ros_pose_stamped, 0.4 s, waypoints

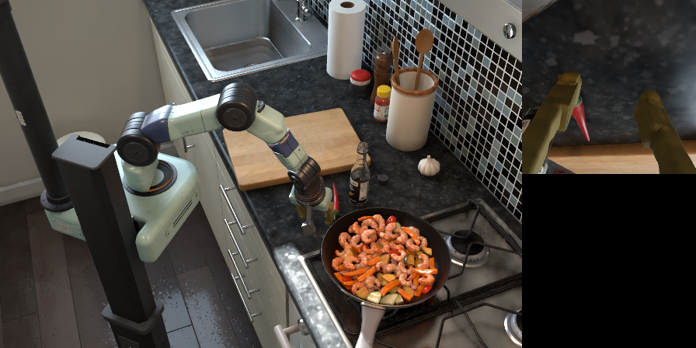R 249 -311 42, 37 1 -93, -4 100 -1, 48. Camera -687 -645 1081, 66 33 -67, 41 -91 -5
pose: {position: {x: 0.2492, y: -0.3112, z: 0.0417}, orientation: {x: -0.019, y: 0.982, z: -0.001, w: 0.188}}
gripper: {position: 0.0478}

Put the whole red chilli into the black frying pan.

pose: {position: {x: 0.2963, y: -0.3241, z: 0.0453}, orientation: {x: -0.010, y: 0.994, z: -0.004, w: 0.111}}
gripper: {position: 0.0398}
